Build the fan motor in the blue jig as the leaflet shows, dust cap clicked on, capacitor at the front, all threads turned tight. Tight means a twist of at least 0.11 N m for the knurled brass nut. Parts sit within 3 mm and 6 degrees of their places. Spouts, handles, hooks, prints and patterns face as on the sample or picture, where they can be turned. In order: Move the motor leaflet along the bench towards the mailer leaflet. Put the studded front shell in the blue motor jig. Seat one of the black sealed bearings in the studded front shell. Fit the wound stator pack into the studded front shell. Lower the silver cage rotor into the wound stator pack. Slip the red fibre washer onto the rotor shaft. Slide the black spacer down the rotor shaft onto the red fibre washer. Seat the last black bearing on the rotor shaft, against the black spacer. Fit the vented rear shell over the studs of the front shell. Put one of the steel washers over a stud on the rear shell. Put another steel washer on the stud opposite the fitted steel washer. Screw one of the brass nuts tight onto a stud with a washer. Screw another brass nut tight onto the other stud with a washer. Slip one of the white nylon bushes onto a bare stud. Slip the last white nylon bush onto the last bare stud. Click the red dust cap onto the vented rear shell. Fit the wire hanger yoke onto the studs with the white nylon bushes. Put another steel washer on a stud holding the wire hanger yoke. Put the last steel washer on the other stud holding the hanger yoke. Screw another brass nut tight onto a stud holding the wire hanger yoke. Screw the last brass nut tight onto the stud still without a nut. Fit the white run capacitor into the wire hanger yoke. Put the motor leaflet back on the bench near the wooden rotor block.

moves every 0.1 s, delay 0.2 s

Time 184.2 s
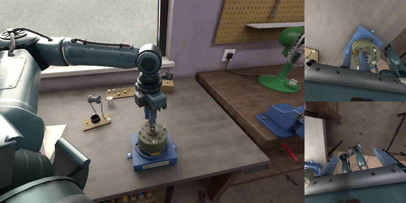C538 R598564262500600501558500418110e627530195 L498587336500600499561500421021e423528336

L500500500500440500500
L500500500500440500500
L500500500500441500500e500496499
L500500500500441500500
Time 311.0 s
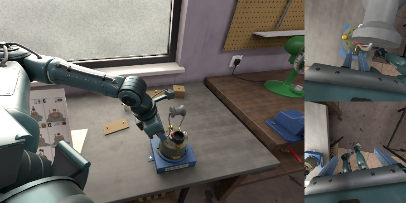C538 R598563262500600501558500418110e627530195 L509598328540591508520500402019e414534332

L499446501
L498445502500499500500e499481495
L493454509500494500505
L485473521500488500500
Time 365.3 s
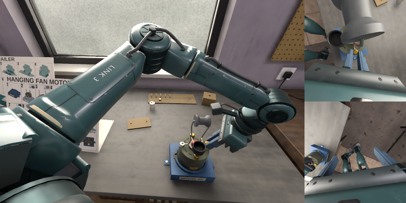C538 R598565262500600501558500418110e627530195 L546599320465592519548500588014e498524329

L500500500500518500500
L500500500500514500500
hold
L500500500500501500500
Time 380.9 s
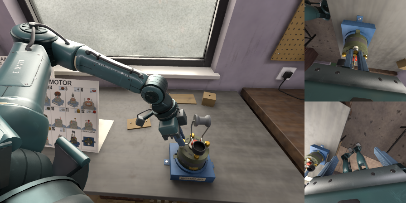C538 R598564262500600501558500418110e627530195 L525598321542590489524501597014e431526338

L501500502500549499500
L501500501501531499510
L501500501501491500507
L500501500501460500500e478488493
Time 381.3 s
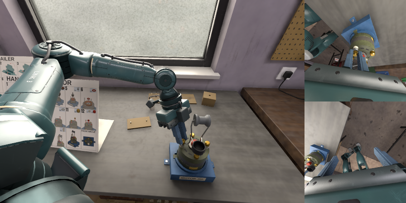C538 R598564262500600501558500418110e627530195 L525597322527589464579501561014e436536341

L499500499501451500500
L500499499500454500500
L500500499500456500500
L500500500500457500500
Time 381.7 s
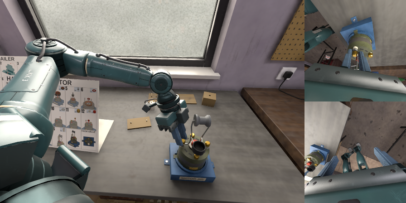C538 R598564262500600501558500418110e627530195 L525598322537590476554500584021e432533340

L500501499500458500500e505502503
L500501499500455500500e512516507
L500501500500452500500e521528510
L501500500500450500500e534532511
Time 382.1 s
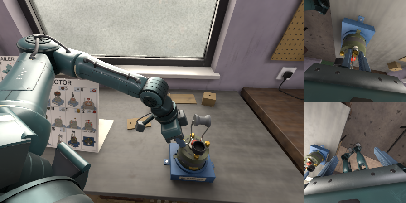C538 R598564262500600501558500418110e627530195 L525598321543590502495500600021e431532339

L501500500500447500500
L501500500500464499479
L501499501500505499500
L498501501499539500500e460495494
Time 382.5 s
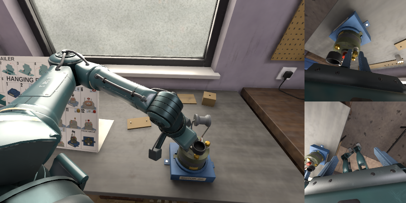C538 R598564262500600501558500418110e627530195 L525598321531590530431499573021e444542343

L498501501500549500500
L498501501500548500500
L499501501500547500500
Re500501500 L499501502500546500500e485496495
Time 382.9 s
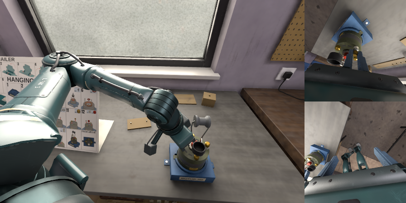C538 R598565262500600501558500418110e627530195 L525599321539590518457500591015e436542341

L499501502500545500500
L499501502501545500500
L499500503501546500500
L500501503501550500500
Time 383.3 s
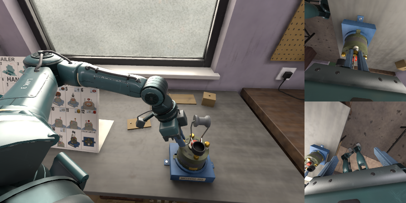C538 R598565262500600501558500418110e627530195 L525598321543590489523501597015e428541339

L500501503501553500510
L500500503501524500507
L500501502501481500500
L498500499501454500500
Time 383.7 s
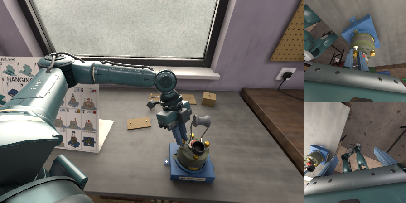C538 R598565262500600501558500418110e627530195 L525598321526590464580501560015e436544342

L498499499500451499500
L500499500500452499500
L501500500500454500500e495495499
L500500499499455500500
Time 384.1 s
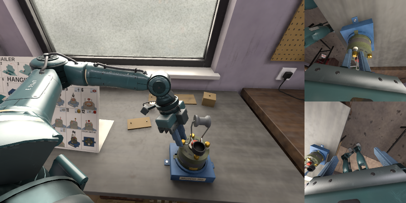C538 R598565262500600501558500418110e627530195 L525599322539590479547500588022e429543340

Re500501500 L500500499499454500500e513511504
L500501499500452500500
L501500500500450500500
L502499500500447500500
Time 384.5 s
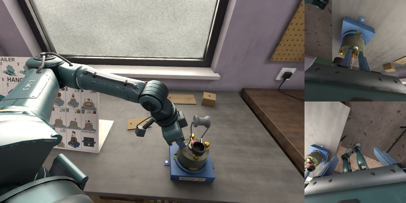C538 R598565262500600501558500418110e627530195 L525599321543590507484500599022e430544340

L501500500500455500479
L500500500500492500500
L499500501500531500500e468494495
L498500501499549500500e451488492
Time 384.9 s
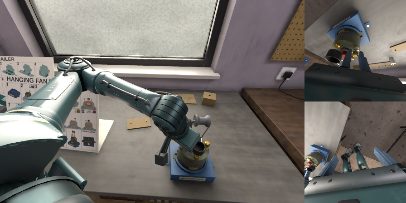C538 R598564262500600501558500418110e627530195 L525598321528590533425500566018e446547343

L498500501499550500500
L499500502500549500500
L499500502500548499500
L499500502500548499500e492497497
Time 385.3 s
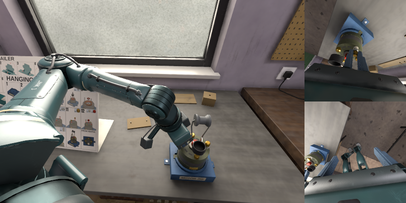C538 R598564262500600501558500418110e627530195 L525598321541590513470500595014e432544341

L500500502500547500500
L500500502501548500500
L500500502500551499500
L501500503500553499510
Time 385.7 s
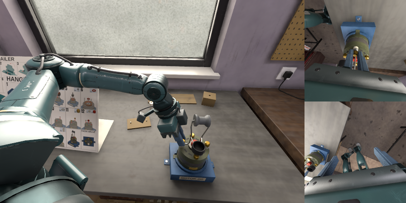C538 R598564262500600501558500418110e627530195 L525598321540590483537501593014e429544339

L500500502500525499507
L500500501501480499500e485496496
L499500500501453499500
L499499499500449499500
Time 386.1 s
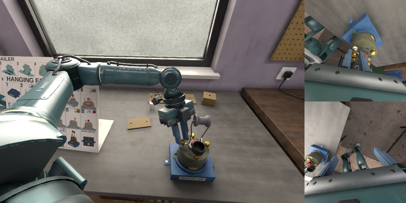C538 R598564262500600501558500418110e627530195 L525598322523590462584501555021e437546342

L500500499499451500500e486493496
L501500499500452500500
Re500502500 L500500499500453500500e504505501
L500499499500453500500e515516504
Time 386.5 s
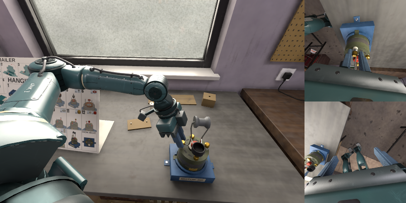C538 R598565262500600501558500418110e627530195 L525599322541590486530500595021e428544339

L500500500499451500500
L501500500500449500500
L501501500500448500500e548505510
L501500500500462499479
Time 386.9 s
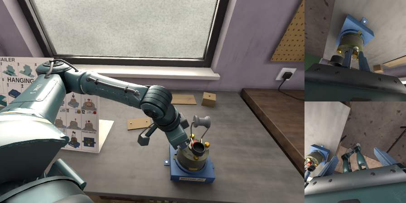C538 R598565262500600501558500418110e627530195 L525599321540590516463500593021e433548341

L500500501500502499500
L499499501500537500500e463491494
L498500501500550500500
L498500501500550500500
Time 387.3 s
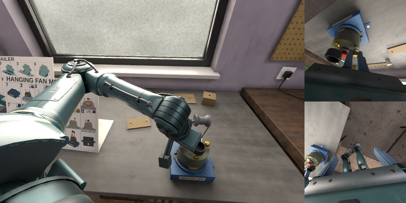C538 R598564262500600501558500418110e627530195 L525598321530590531428500569015e444548343

L499500501500549500500
L499500501500548500500e483493495
L499500502500547500500
L500500502500548500500
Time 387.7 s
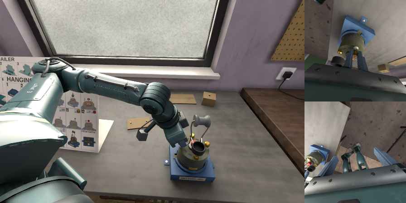C538 R598565262500600501558500418110e627530195 L525599321543590504490501600014e429546339

L500500502500548499500
L500500502500553499500
L500499503501551499510
L500499502501515499507
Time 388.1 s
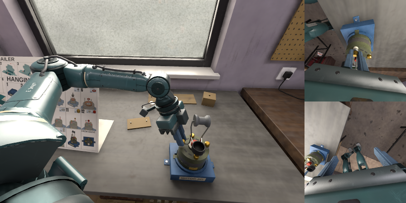C538 R598564262500600501558500418110e627530195 L525598321536590475555502583014e431546340

L500500500500473499500e483496495
L499501499500451500500
L499499499500449500500
L500500499500452500500
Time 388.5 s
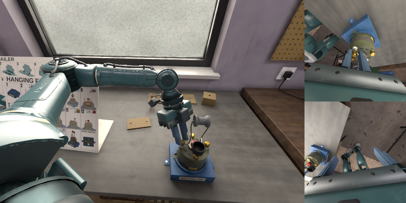C538 R598565262500600501558500418110e627530195 L525599322530590468572501569021e434547341

L501500499500453500500
L500500499500452500500
L500500500500452500500
L500500500500451500500
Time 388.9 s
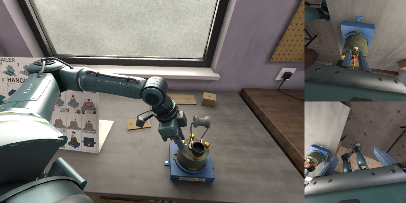C538 R598565262500600501558500418110e627531195 L525599321543590495511500599021e428546339

L501500500500450500500e540505510
L501500500500447499500
L501499500500457499500
L500499500500477499500e523501502
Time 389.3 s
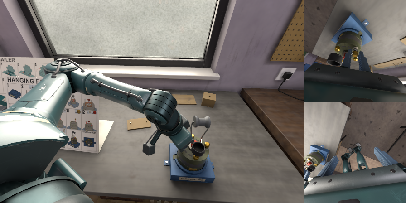C538 R598565262500600501558500418110e627530195 L525599321535590524444500583021e439547342

L499500500
hold
hold
hold
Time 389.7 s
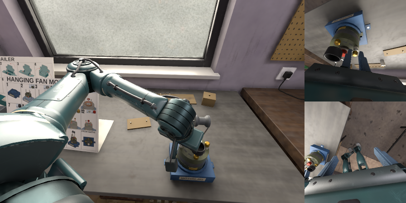C538 R598564262500600501558500418110e627530195 L525598321524590537416500555021e450548344

L500501500500522501479
L499501501500544501500e456493494
L498500501500552500500e450488491
L499500501500551500500
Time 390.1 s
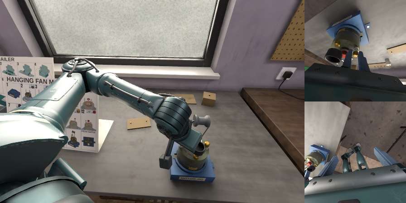C538 R598565262500600501558500418110e627530195 L525599321530590531429499570015e447548343

L499499501500549500500
L499499502500547500500
L499499502500546500500
L500499502501547500500
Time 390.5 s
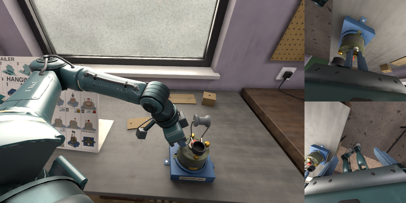C538 R598564262500600501558500418110e627530195 L525599321543590502494501600014e430544340

L500499502501547500500e512500504
L500499502501551500500
L500500502501554500510
L500499502500528499507
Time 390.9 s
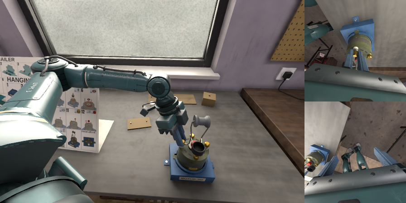C538 R598565262500600501558500418110e627531195 L525600321535590474559501581014e430546340

L500500500500484500500e491495498
L499500499501455500500
L499499499500449500500
L500499499500451499500
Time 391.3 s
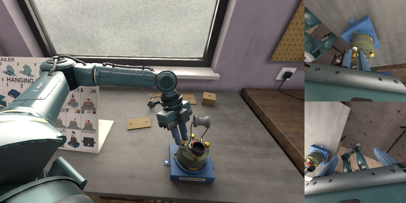C538 R598565262500600501558500418110e627530195 L525599322531590469570501572021e435545341

L500501499500452500500
L500500499500453500500e503506500
L500500499499453500500e512512504
L501501499499452500500
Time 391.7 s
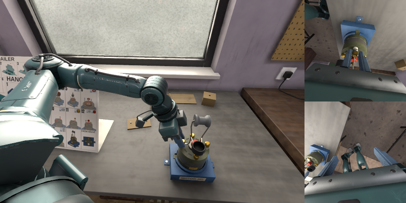C538 R598564262500600501558500418110e627530195 L525598321543590497507500600021e428543339

L501500500500450500500
L501500500500448500500
L501500500500458499479
L500500500500496500500
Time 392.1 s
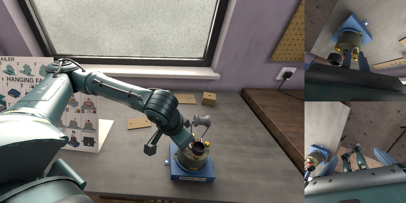C538 R598564262500600501558500418110e627530195 L525599321535590525442500581021e437548342

L499500501500534500500e467492494
L498500501500549500500
L498500501500550500500e461491490
L499500502500549500500
